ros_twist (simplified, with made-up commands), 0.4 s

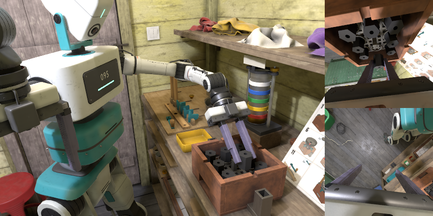R 240 -400 1137, 0 0 -100, 34 94 0, 128. L 585 -20 980, 41 -60 -69, 84 54 2, 38. Base. Camera 557 -632 1403, -30 87 -40, 95 30 -7

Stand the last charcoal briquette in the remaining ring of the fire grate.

right_twist: {linear: {x: 0.000, y: 0.000, z: 0.000}, angular: {x: 0.00, y: 0.00, z: 0.00}}
right_gripper: {position: 0.128}
left_twist: {linear: {x: 0.004, y: -0.011, z: -0.024}, angular: {x: -0.08, y: 0.02, z: 0.00}}
left_gripper: {position: 0.027}
cmd_vel: {linear: {x: 0.000, y: 0.000}, angular: {z: 0.000}}
